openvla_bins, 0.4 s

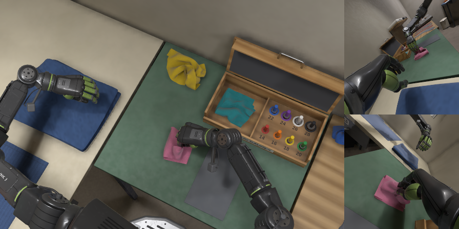R 40 104 1533, -20 26 95, -93 -35 -10, 0, tips 17 42 125, 23 54 127, 4 48 126, -12 47 122, -27 49 109. L -289 -51 1503, 50 35 79, -86 8 50, 27, tips 15 -26 124, 21 -68 125, 4 -68 125, -12 -68 122, -28 -69 109. Base. Camera 2371, -4 -35 -94

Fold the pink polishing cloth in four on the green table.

138 134 137 124 135 124 0 128 128 128 128 128 128 128 128 128 128 128 128 128 128 128 128 128 128 128 128 128 71 128 128 128 128 128 128 128 128 128 128 128 128 128 128 128 128 128 128
